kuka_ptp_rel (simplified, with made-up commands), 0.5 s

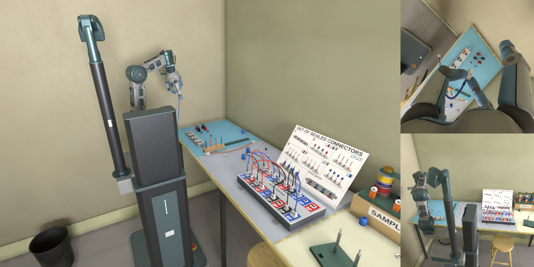R joints -1 76 -2 84 -56 76 71, 421 -305 391, 26 -22 -94, -4 -98 21, 6, tips 0 -12 156, 97 0 156, 0 13 157, -98 0 156. Torso joints 593. Base. Camera -1062 148 731, 84 -35 -40, -41 -91 -5

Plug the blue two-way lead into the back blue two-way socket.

PTP_REL {A1 -2.59, A2 -2.24, A3 1.91, A4 -0.67, A5 5.00, A6 1.53, A7 1.33}
GRIP(0.0)
